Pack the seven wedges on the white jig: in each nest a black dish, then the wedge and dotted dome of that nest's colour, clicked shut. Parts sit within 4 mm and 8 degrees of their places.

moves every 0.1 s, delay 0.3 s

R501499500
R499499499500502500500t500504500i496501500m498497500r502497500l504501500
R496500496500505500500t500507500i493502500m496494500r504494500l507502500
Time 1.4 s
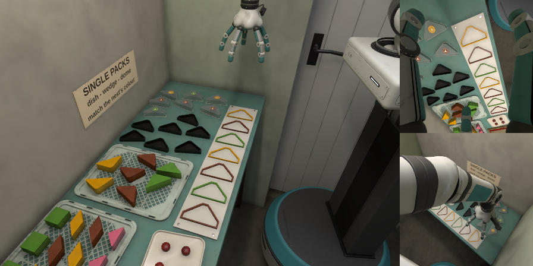C539 R546597494500600500493500400158t500410647i585472647m553573647r447573647l415472647e618470461

R488501489500514500500t500510500i491503500m494492500r506492500l509503500
R477502481500525500500t500510500i490503500m494492500r506492500l509503500
R468504474500533500500t500509500i490503500m494492500r506492500l510503500
R463504470500538501500t500506500i490504500m494491500r506491500l510504500
R462504469500541501500t500505500i490504500m494491500r506491500l510504500
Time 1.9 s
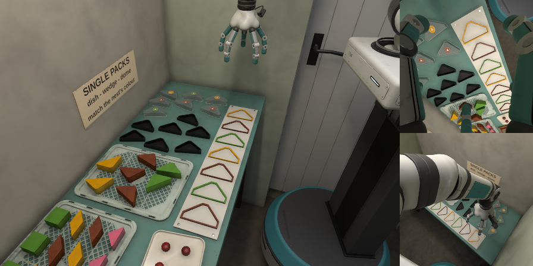C539 R540598489500600500472500404143t500421647i575475647m547564647r453564647l424475647e614472460

R462504469500541500500t500505500i490504500m494491500r506491500l510504500
R464504470500539500500t500507500i490503500m493491500r507491500l510503500
R467504472500536501500t500507500i489503500m493491500r507491500l511503500
R475503480499528501500t500508500i489503500m493491500r507491500l511503500
R486501489499516501500t500508500i489503500m493491500r507491500l511503500
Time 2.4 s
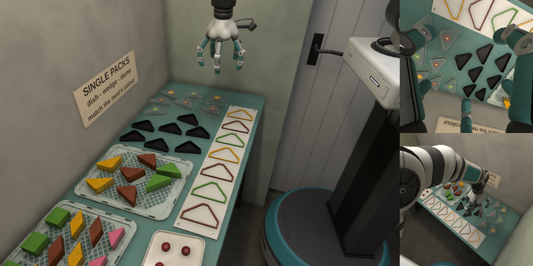C539 R521600474501600501419501441118t500430647i562480647m539553647r461553647l438480647e603478457

R495500496500507501500t500509500i489504500m493491500r507491500l511504500
Rt500509500i490503500m494491500r506491500l510503500
Rt500509500i495502500m497496500r503496500l505502500
R501499501t500509500i496501500m498497500r502497500l504501500
Rt500510500
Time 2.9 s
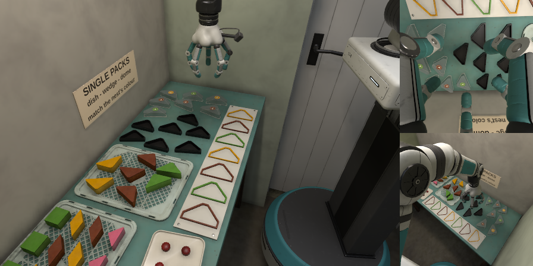C539 R511602466500600501404500473085t500444647i545485647m528538647r472538647l455485647e595483454

Rt500506500
Rt500502499i498501499m498498499r502498499l503501499
R502498501t500502500i500500499m499499500r501499500l501500500
Rt500502500
R502499501i501500500
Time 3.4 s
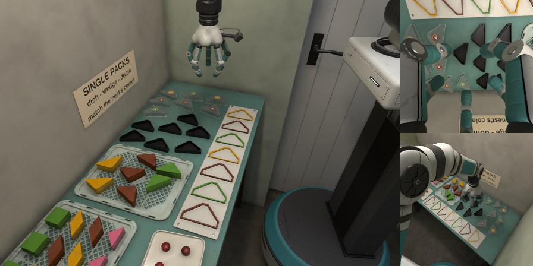C539 R511602466500600500404500473073t500455647i541486647m526535647r474535647l459486647e595483454

hold
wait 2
R501504501e499505500
R501511501e499513500
R501519501e499520500
R501524500e498523501
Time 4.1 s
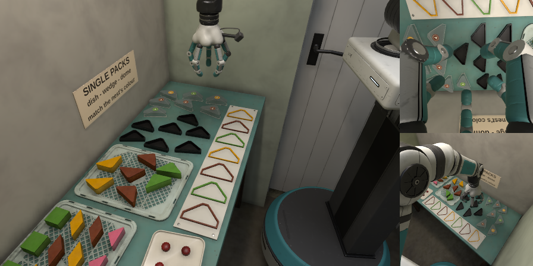C539 R511602466500600500404500473070t500457647i541487646m525535647r475535647l459486647e596483454

R501525500e497523501
R502521501e499521500
R502519501e500521500
R501519501e500521500
R501519500e499521500
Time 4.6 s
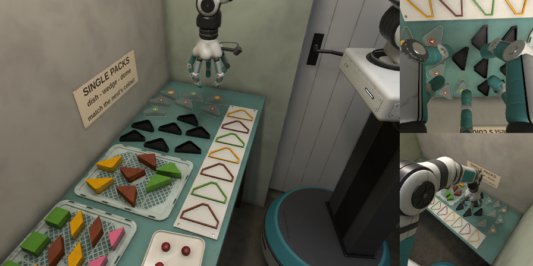C539 R511615466500600500404500473070t500457647i541487646m525535647r475535647l459486647e595494454

R501518500e500520500
R501515501e501520500
R501509501e502516500
hold
hold
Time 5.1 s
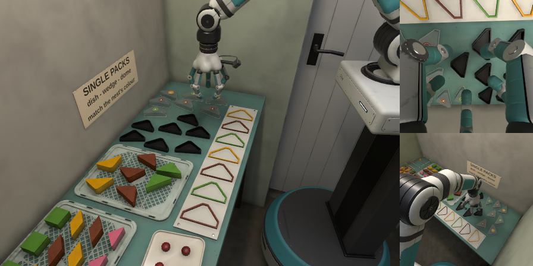C539 R511624466500600500404500473070t500457647i541487646m525535647r475535647l459486647e595503454

hold
hold
hold
B502502498
B507509493
B515519485
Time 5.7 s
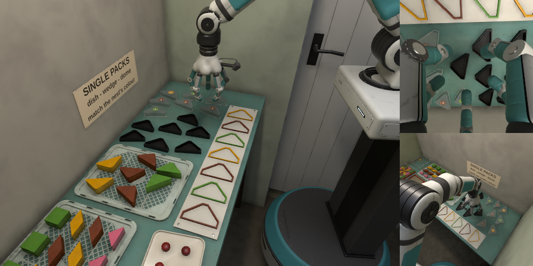C539 R511626466500600500404500473070t500457647i541487646m525535647r475535647l459486647e596507454

B523529477
B530537471
B535543466
B539547463
R501500500 B540548461
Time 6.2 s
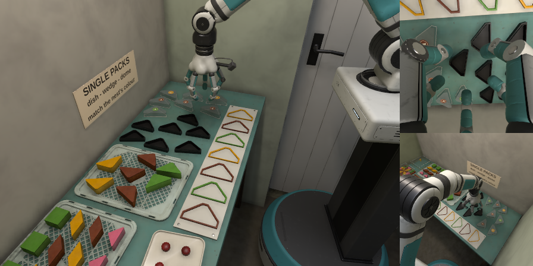C539 R507626467500600500403500477070t500457647i541487646m525535647r475535647l459486647e590507450

B539547461
B536544464
B532538469
B525531475
B518522482
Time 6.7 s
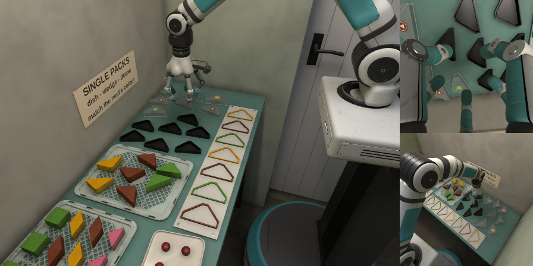C539 R487626465500600501400500491070t500457647i541487646m525535647r475535647l459486647e568507438

B509512490
hold
hold
hold
hold
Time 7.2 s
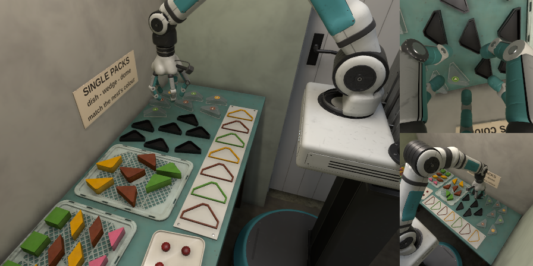C539 R476626466500600500400500499070t500457647i541487646m525535647r475535647l459486647e555507433

hold
hold
hold
hold
R501502500t500498500i502499501m502502500r498502500l498500500
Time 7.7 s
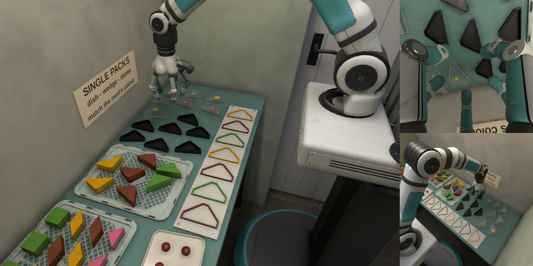C539 R477626466500600500400500499070t500457647i541487646m525535647r475535647l459486647e555507433

R501507500
R501518498i501500500
R501531497
R500542496
R500548495499501500500
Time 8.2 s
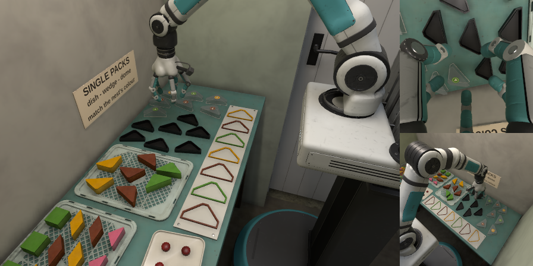C539 R477630466500600500400500499074t500455647i543486647m527536647r473536647l458486647e553508433

R501545495
R501536496
R501522497
R501511499
hold
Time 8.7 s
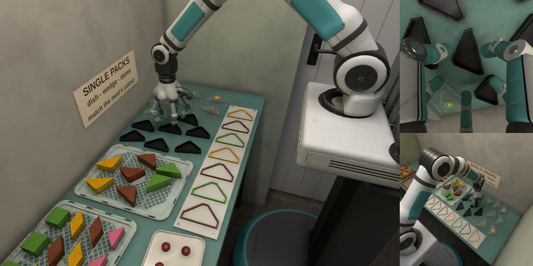C539 R476653463501600499400501500075t500455647i542487647m527537647r473537647l458486647e543519436

hold
hold
hold
R501503500
R502508500501500501500
R502510500
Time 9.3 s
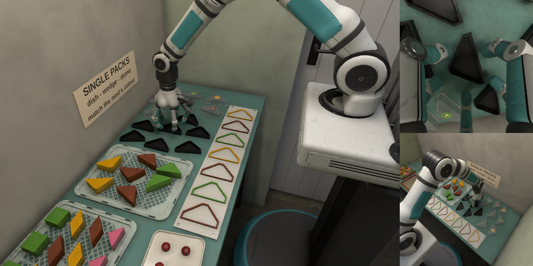C539 R476656463500600500400500500075t500455647i542487647m527537647r473537647l458486647e542520437

R501510500
R501508500
R501505501t500502500i498500500m498498500r502498500l503501500
R501502501t500506500i495501500m496495500r504495500l506502500
Rt500509500i492502500m494492500r506492500l509503500
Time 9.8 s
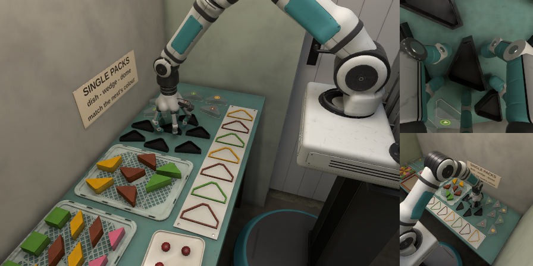C539 R476661463500600500400500500075t500455647i542487647m527537647r473537647l458486647e540523437

Rt500511500i490503500m494491500r506491500l510503500
Rt500511500i489504500m493491500r507491500l511503500
Rt500502499i498501499m498497499r502498499l503501499
Rt500504497i494502497m495493496r505494496l508503496
Rt500507496i490502495m493491494r507491494l511504494
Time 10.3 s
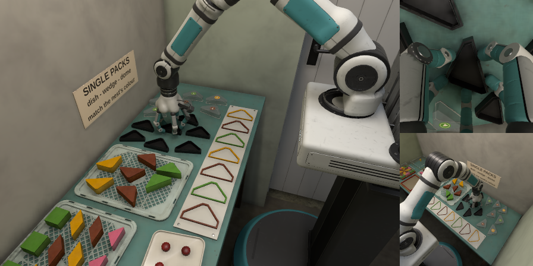C539 R476662463500600500400500500058t500464647i536488647m522530648r478530648l465489648e540523437

R501499500t500507497r506492496
R501493500i491502497m492492497l510503497
R501486500
R501479500
R502476498
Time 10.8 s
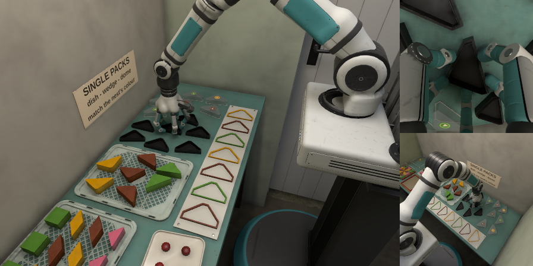C539 R476661463500600500400500500057t500464646i535489646m522529646r479529646l466489646e540523437

R504478491
R507484482
R510491468
R514496455
R517499447i491501497r507494497
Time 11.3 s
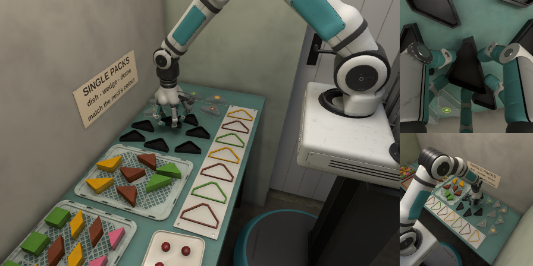C539 R478651459499600501400499500057t500464646i535489646m522529647r479529646l465488647e545516434

R518499444
R518499443499501500500
R518499443
R518500443
R518500443
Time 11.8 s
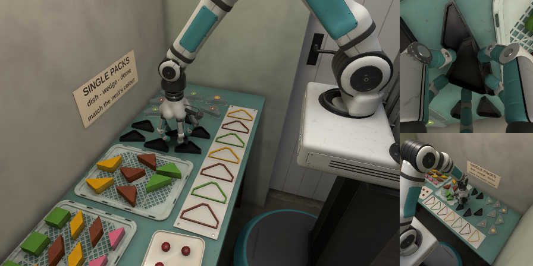C539 R486650431499600501400499501057t500464646i536489646m522529647r479529646l466489647e550508420

R517499444
R518499444i490500497m491493496
R518499444
R518499444
R518502444
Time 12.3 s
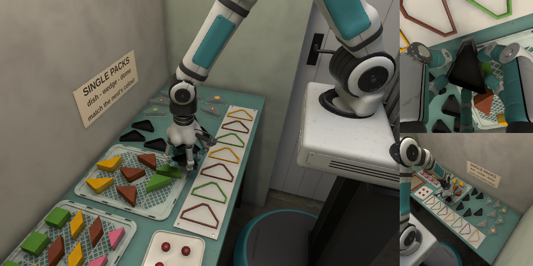C539 R494650403499600501400499501057t500464646i535489646m522529647r479529646l466489647e553505408

R517506445499501499500
R515510452
R512512462
R508511477
R505508489
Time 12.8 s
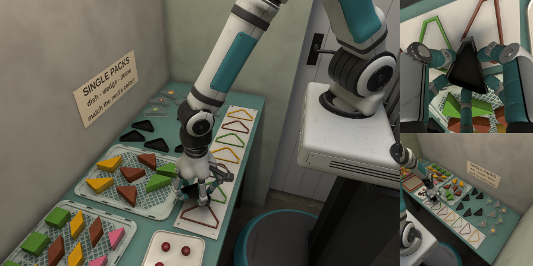C539 R504653370500600501400500502057t500464646i535488646m522529647r479529646l465489647e556505391

R502503496
hold
hold
hold
R501501502
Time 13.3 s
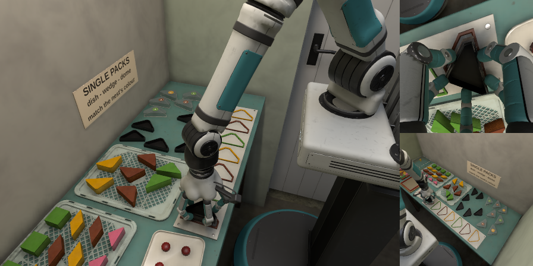C539 R506657363500600500400500502057t500464646i535488646m522529647r479529646l465489647e555508386

R501503502
R502505502
R501505501
R501504501
R501503501
R501502501
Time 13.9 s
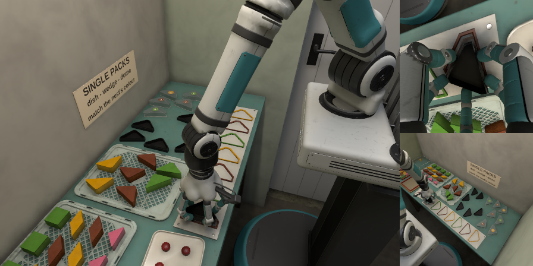C539 R506659364500600500400500502057t500464646i535488646m522529647r479529646l465489647e553509386

R501501501t500505499i492500498m493496498r504495499l508503498
Rt500502499i497500499m498499499r502498499l503501499
Rt500499500i501500500m500501500r500501500l499500500
hold
Rt500499500m500501500r500501500l499500500
Rt500499500i501499500m501501500r500501500l499500500
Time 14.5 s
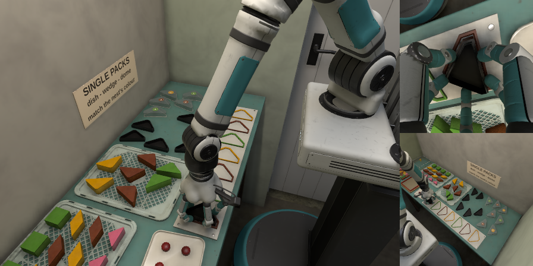C539 R506660364500600500400500502059t500463647i537489646m523530647r478530647l465488647e553510386

Rt500497500i503498500m502503500r498503500l497499500
Rt500496500i505498500m503504500r497505500l495498500
Ri503498500m503505500l496499500
Ri502499500
Ri499500500r499501500
Rm500501500
